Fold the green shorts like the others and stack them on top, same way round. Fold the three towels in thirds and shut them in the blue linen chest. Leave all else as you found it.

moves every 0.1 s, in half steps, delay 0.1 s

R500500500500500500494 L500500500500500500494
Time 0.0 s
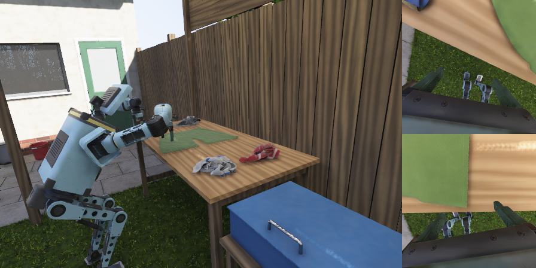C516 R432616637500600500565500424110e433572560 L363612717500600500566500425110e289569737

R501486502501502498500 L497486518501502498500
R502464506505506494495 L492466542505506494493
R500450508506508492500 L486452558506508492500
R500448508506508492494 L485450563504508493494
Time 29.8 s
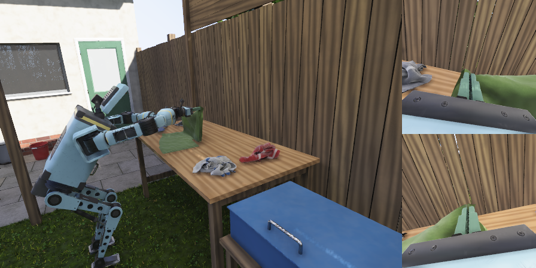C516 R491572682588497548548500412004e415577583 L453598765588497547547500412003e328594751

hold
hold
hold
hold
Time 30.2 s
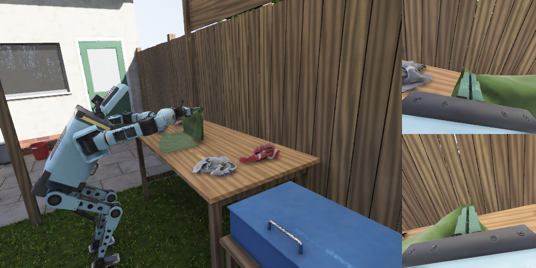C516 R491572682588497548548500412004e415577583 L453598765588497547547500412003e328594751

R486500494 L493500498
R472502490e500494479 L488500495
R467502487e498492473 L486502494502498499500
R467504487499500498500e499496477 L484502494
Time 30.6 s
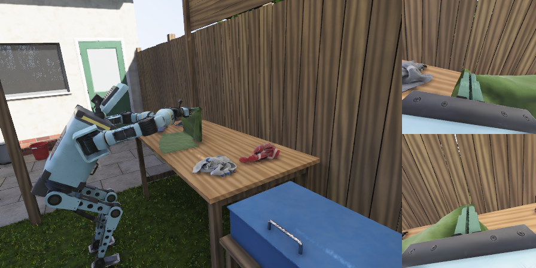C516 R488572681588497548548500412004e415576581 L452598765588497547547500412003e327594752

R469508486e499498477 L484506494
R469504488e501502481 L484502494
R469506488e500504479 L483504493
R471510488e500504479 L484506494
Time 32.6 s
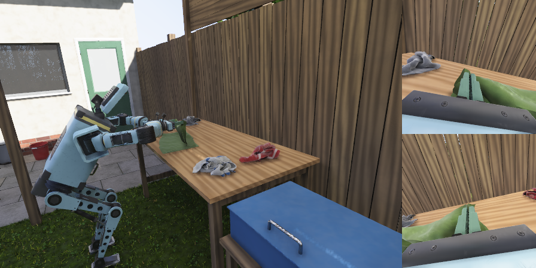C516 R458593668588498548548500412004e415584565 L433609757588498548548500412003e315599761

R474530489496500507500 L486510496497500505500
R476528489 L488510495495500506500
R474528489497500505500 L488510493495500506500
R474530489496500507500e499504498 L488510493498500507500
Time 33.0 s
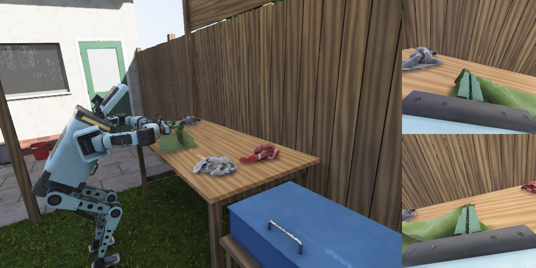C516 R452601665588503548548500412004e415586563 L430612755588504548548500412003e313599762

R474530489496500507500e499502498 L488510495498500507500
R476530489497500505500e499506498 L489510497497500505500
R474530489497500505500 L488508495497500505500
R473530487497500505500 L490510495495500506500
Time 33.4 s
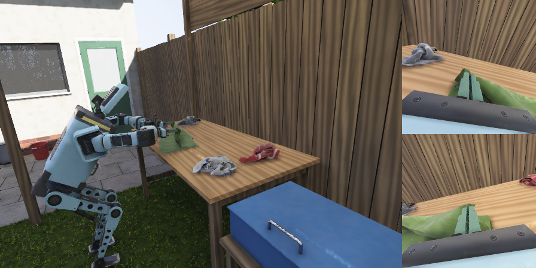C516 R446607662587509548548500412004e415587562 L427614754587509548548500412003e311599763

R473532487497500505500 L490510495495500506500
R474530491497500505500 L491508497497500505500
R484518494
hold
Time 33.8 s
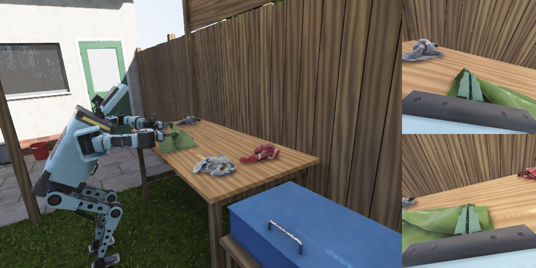C516 R441613660587513548548500412004e415590561 L425616753587513547548500412003e310598763

hold
hold
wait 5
R487508491501502496500e501500504 L488510495496500507500
R473516485504502493500 L478518490494500514500e491486505
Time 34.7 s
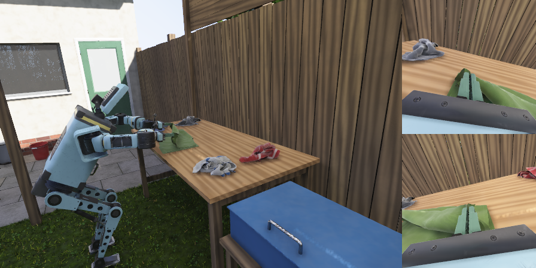C516 R440614660587513548548500412004e415591561 L425616753587513548548500412003e310598763

R470518484507500489500 L476518489492500515500e489484505
R475520485507500488500 L478516488492500515500
R478522484503502491500 L480518489493500512500
R480520487502502493500 L481514491495500510500
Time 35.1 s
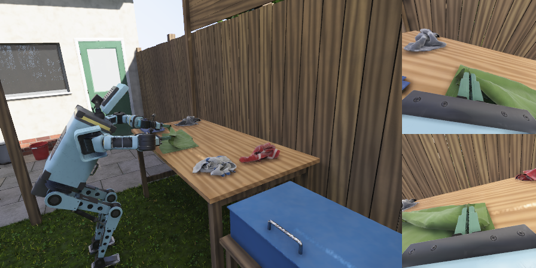C516 R434618656588504547547500412004e415594561 L420620751585526546548500412003e308596765

R482518489503500495500 L481512493495500510500
R482518489505500494500 L483512493495500510500
R484518490503500495500 L487512491495498510500
R489518493503500495500 L489510493496500507500
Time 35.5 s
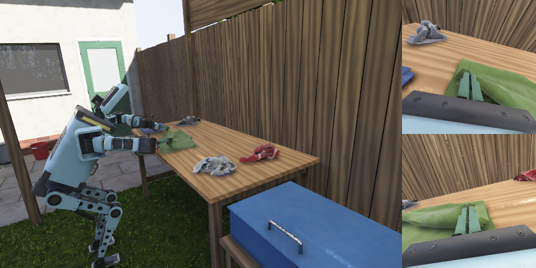C516 R430623654588499547547500412003e415599562 L416623749582535545548500412003e306595765

R494510495 L493504496497500505500
hold
hold
R500500500
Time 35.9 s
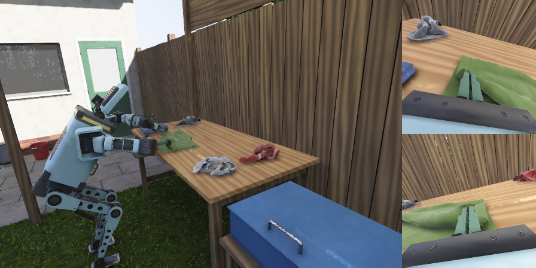C516 R428624653588497547547500412003e415601562 L415624748581538545548500412003e306595765

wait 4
R497502497499500498510 L496500499500500500511
R493502492499498498521 L493500496499502498522
R488500489 L488500495
R484498488502500499511e499498498 L486500494500500500512
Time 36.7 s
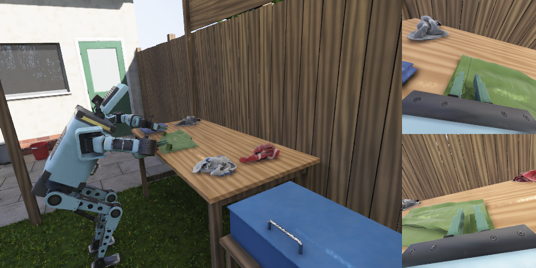C516 R428625652588497548548499412024e415602561 L414624748581538544548500412023e305595766

R481498487e501496498 L483498493
R481496487499500502500 L481496491
R483492486495500510503 L480494489497500505500e494484502
R486490488492500515505 L478490488495500510505
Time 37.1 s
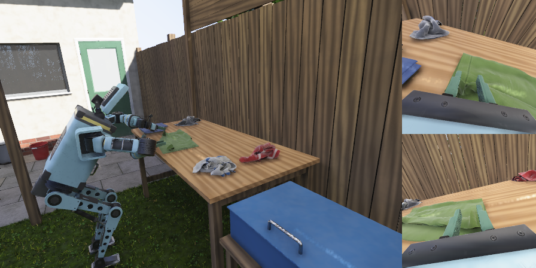C516 R424624649588498548548500412038e415601560 L410624746581538544548500412035e303595767

R491496492493500512500 L478484488493500512500
L480480487493500512500
L487484491497500509500
hold
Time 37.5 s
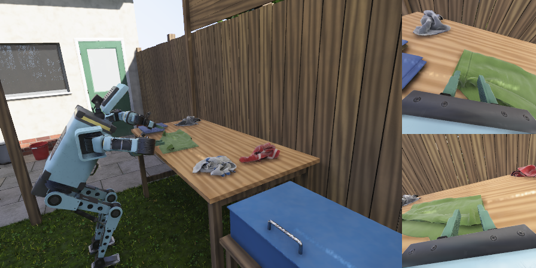C516 R422623647588506548548500412040e414599558 L405620743578547542548500412040e301590767

hold
hold
hold
R509488508495502510510 L509492495494500508510
R515474514487502520515 L520482490491500517515
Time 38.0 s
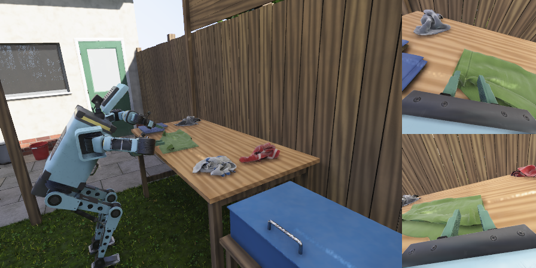C516 R422623648588508548548500412041e415599558 L405620743577549542548500412040e301589767

R517470516487500525500e499450496 L521478487489500520500
R515472516487500525505 L519480488488500522505
R515474516487500525500 L519482488488500522500
R513478517487500527505 L519484488487502520505
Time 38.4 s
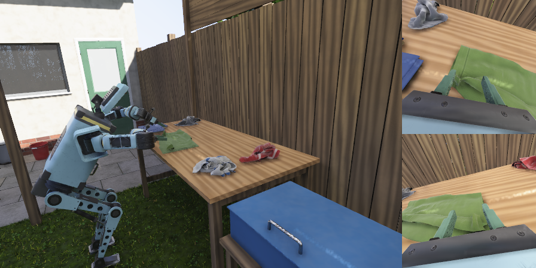C516 R426616651585528545547500412060e414590558 L410615741568564537548500412060e307583764

R513482517487500527500 L517486489487502520500
R511486517487500525505 L516488489487500520505
R511490516487500525500 L513492488490500522500
R509496516485500525500 L513498488490500522500
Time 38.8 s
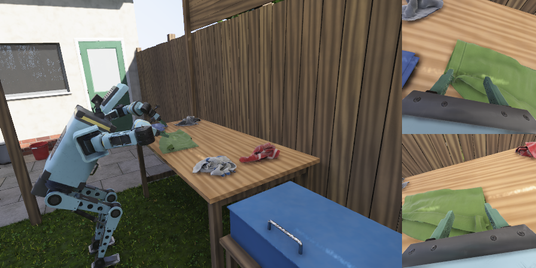C516 R429612655577548541547500412070e414583560 L414612738557577530548499412070e314579760

R510500518485500527500e499472519 L514500490491500517500e527486477
R508504519487500527504e501480510 L512502492490500516504e523486480
R507504517487500527500e500484527 L510502491492500515500
R508504519485500527500 L512502490492500515500
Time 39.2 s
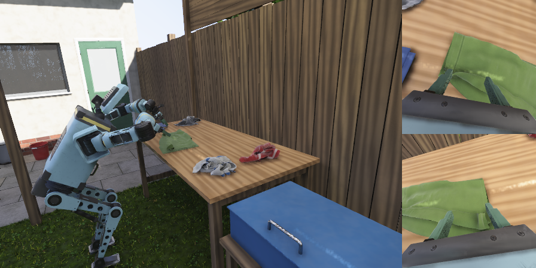C516 R431613659565567535547500412074e414578564 L416613736545586524548500412074e321576755

R506502519485500527500 L512500490492500515500
R504508520485500527505 L510506491493500517504
R506504519487500525500 L510504491492500515500
R504504520487500525500 L508504491492500515503
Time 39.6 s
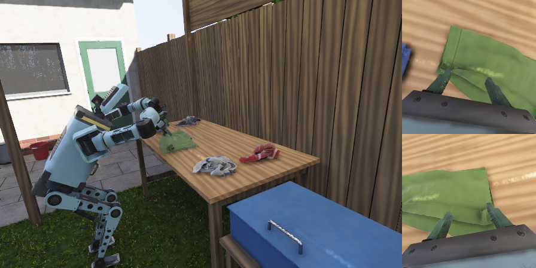C516 R432614663550583526547500412079e415576571 L419613734534592519548500412078e327575749

R502502520485500527500 L508502491492500515500
R502502522485500527504 L508502491492500515500
R502502522487500527500e496490549 L507504494492500515500
R502502520487500527500 L507504494492500515504
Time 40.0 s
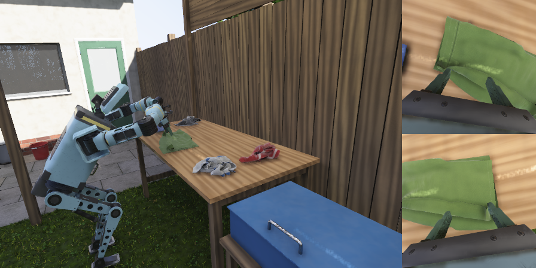C516 R433614668531593517547500412083e415576581 L420614732523596513548500412081e333575744

R500500521485500525500 L506504492492500515500
R500502521486500523500 L504504493491502513500
R500502515492500515500 L501502496494500508500
R499502504497500505503
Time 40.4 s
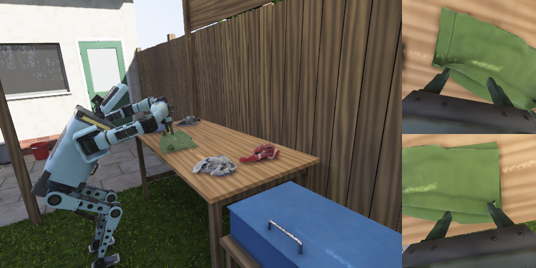C516 R433614673514599507547500412083e413575592 L421614731513599506547499412085e338576737

R499500498
hold
hold
hold
R510518505501510502500 L515518495501510502500
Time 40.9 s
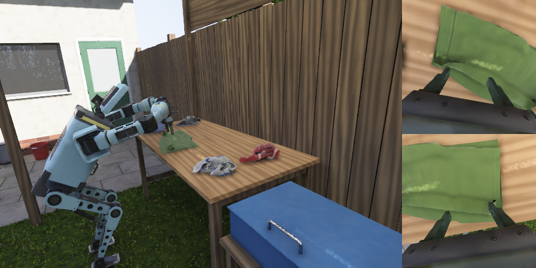C516 R433615673513599506547500412086e413575594 L421614730513599506548499412085e339576736

R518536511500518506500 L531536491500520506500
R521544515498522507500 L534544488498524507500
R520538513498522507500 L531540491498524507500
R516534512498522507500 L527536492498522507500
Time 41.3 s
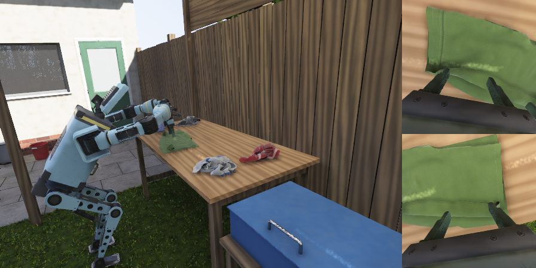C516 R435620674510599505539500408086e413578597 L425620729510599505539500408085e345579729

R513534509498522507500 L522534491500522506500
R511532507499520504500 L517532493499520504500
R507524504499518504500 L507520496499514502500e520510442
R503518503499514504500 L499508498
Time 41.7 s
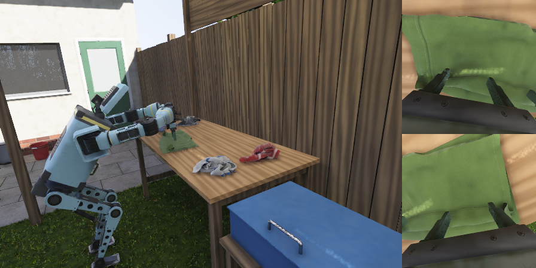C516 R439628677505600502521500402086e412582602 L431628727505600501521500402085e353583711

R501510502
hold
hold
hold
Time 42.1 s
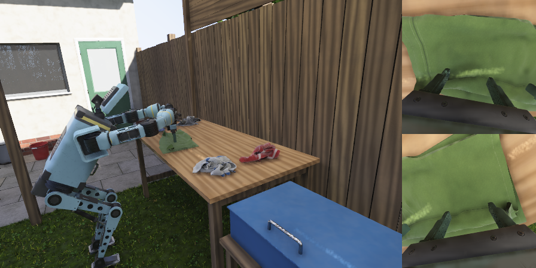C516 R439631677503600501515500401086e412584604 L431629727505600501518500402085e353584709

R502506499 L502508501501500498500
R502512499e501496502 L502514501502502493500
R502518501 L501518502502502491500
R501518502 L500522500502502491500
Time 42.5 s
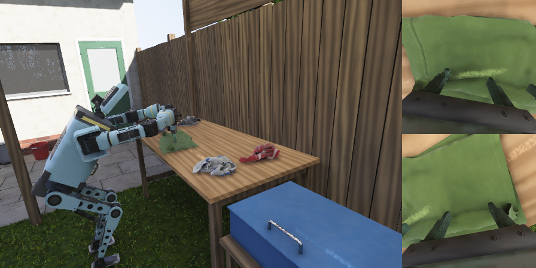C516 R440632677503600501515500401086e412584603 L431631727507600502518501402085e351585717

R502524499 L503526495502502491500
R502524499 L503528497501504489500
R500524500499502498500 L502526499501504489500
R500514500 L502516499
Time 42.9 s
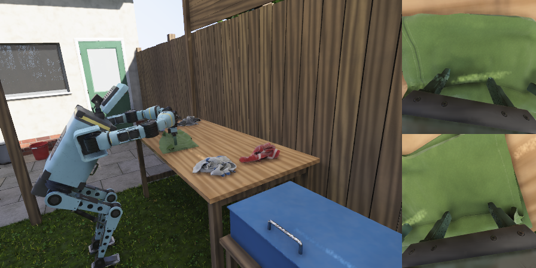C516 R440637677503600501515500401086e413586603 L432637726514599503515501401085e347588727

R500504500500500500500 L501506498499500498500
hold
hold
hold
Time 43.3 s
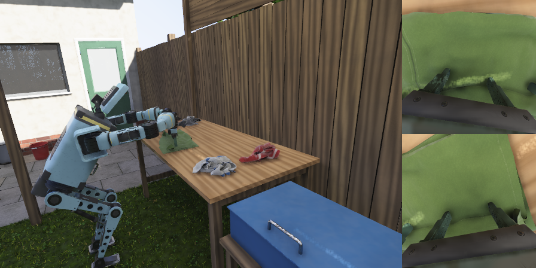C516 R440639677504600501515500401086e413587603 L432639726517598503515501401085e345589730

hold
R489500499 L489500499
R478500496 L477500499
R474500495 L472500498e474492537
R474500495 L474500495
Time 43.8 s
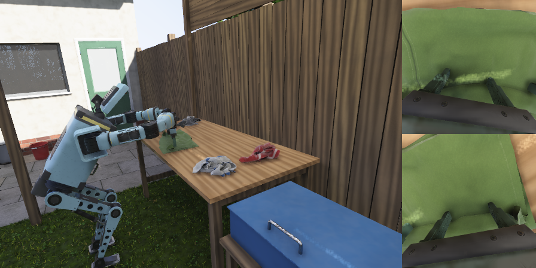C516 R438639677504600501515500401086e413587602 L429639726517598503515501401085e343589733

R474500495 L474498495
R474498495 L472498498
R474500495 L472500498
R474502495 L474500495
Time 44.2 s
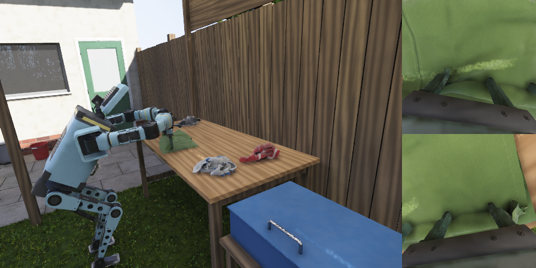C516 R432639676504600501515500401086e414587599 L424639725517598503515501401085e339588740

R474502497499500502497e500494494 L474500495
R476500497 L474500497499500498500
R485500498 L483500499
hold
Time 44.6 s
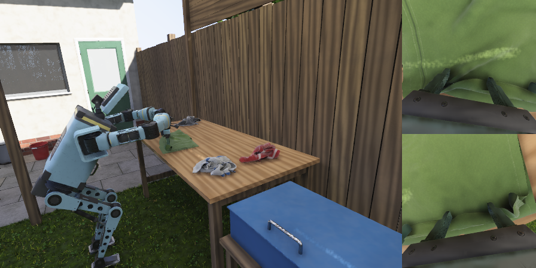C516 R426639675503600500515500401083e414587598 L418639724518598503515500401085e334588745

R500500500
hold
R500500500500500500503
R500500500
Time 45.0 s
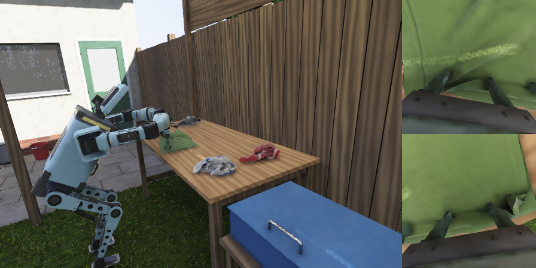C516 R425639675503600500515500401083e414587597 L417639724518598503515500401085e333588746

R500500500
R500500500500500500497
hold
hold
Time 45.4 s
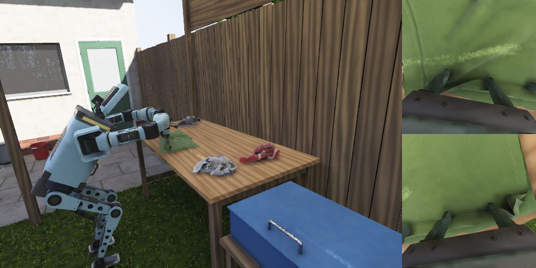C516 R425639675503600500515500401083e414587597 L417639724518598503515500401085e333588746

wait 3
R500500500500500500503
hold
R495498497500500500497 L499498496501500502500
R488496495 L495492491499500502500
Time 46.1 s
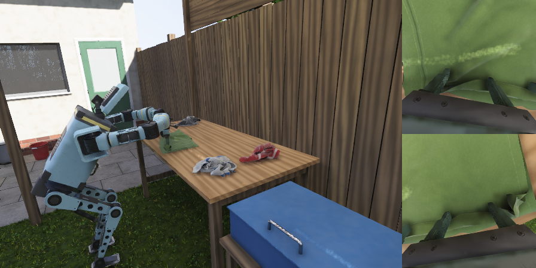C516 R425639675503600500515500401086e414587597 L417639724518598503515500401085e333588746

R481496493 L490492488
R478498490 L484496490
R478500488 L481498491
R478502488 L479500492
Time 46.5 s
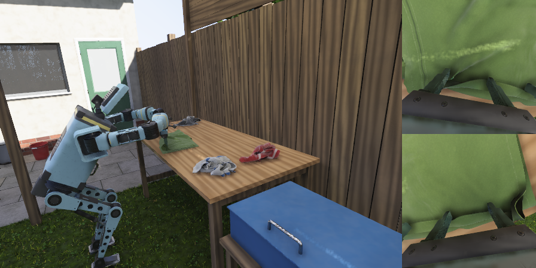C516 R422638673503600500515500401083e415586595 L415638722517599502515500401085e333588747

R476502489 L476500490
R473500487500500500503 L474500489
R473500487 L474500489
R475500487 L474502489
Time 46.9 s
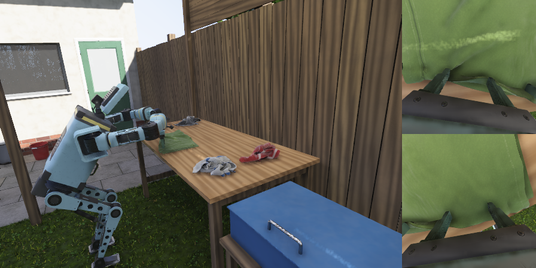C516 R416639670503600500515500401086e415587592 L410637720517598502515500401085e330588750

R476502489500500500497 L472502490e483492513
R476502489 L474500489
R478500488e500492494 L474500491
R478500490 L477500492
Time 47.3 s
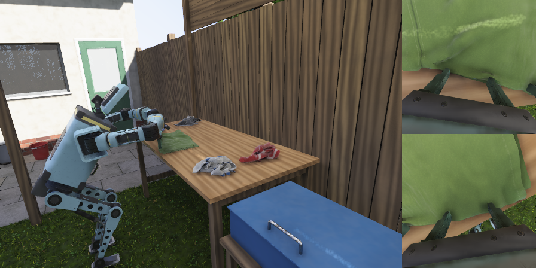C516 R411639668504600501515500401083e416587590 L404637717517598502515499401085e326587753

R479498492 L477498494
R481496491 L477496494
R483492493500500500503 L479492494
R481488493 L479486494
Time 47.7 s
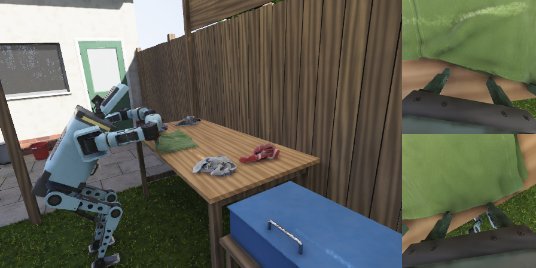C516 R406638666504600501515500401083e416585588 L399637716517598502515499401085e323587755

R484484494 L480484496
R489482497 L485484498
R495482497500496500500 L487484500501496502500
R498482499499492498500 L490482501501492502500
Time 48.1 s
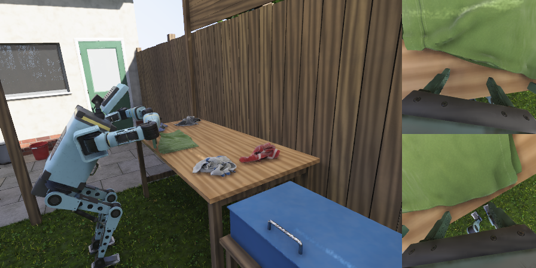C516 R403635664504600501515500401086e416584588 L395634715517598502515499401085e321585756

R499482498499488498500 L490480503500490500500
R502480499500488500500 L490480503500490500500
R503478497500488500500 L490480503500488500500
R503476495501488498500 L492478502500488500500
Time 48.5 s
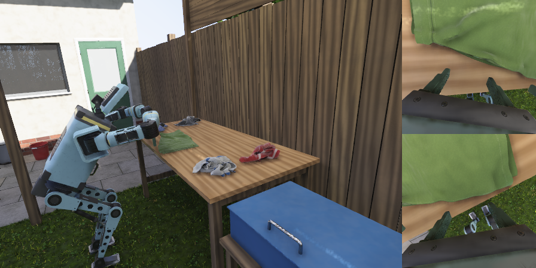C516 R403631664504600501522500402086e415582587 L392630715517599503522499402085e320583757

R503474495501490498500 L493474504500488500500
R503472495499490498500 L491474505500490500500
R505472494499488498500 L491474505500490500500
R504470493499488498500e496478493 L493472504500488500500
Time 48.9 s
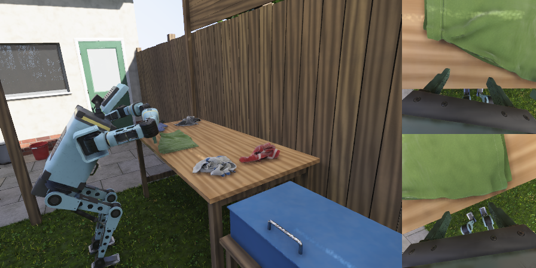C516 R403625663506600502530500405086e415580586 L391624716516599505530499405085e318580757

R506468492502490499500 L493468506501488502500
R505466490502490499500 L493468506501490502500
R505466490499488498500 L495470506500490500500
R505464490499488498500 L493466506500488500500
